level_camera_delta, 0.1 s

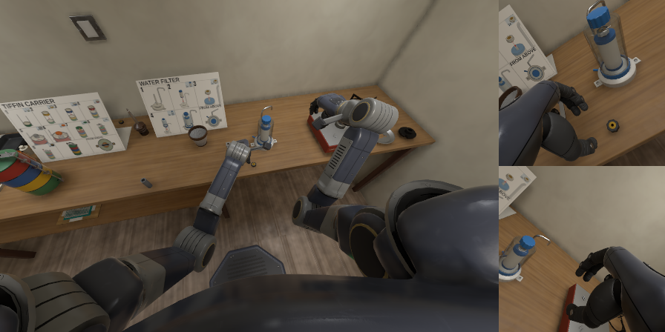R 243 412 463, 4 94 34, -22 -32 92, 44, tips 15 17 124, 24 76 126, 7 77 126, -10 40 66, -21 39 60. L -8 634 457, 16 98 7, 16 4 -99, 44, tips 15 -18 125, 24 -76 126, 6 -76 125, -10 -40 66, -21 -39 60. Base. Camera 745, 0 84 54, 100 0 0

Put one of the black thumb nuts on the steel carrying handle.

R500500500500500500499t500500500i500500500m500500500r500500500l500500500 L532520511498501496500t500500500i500500500m500501500r500500500l500500500 B500500500
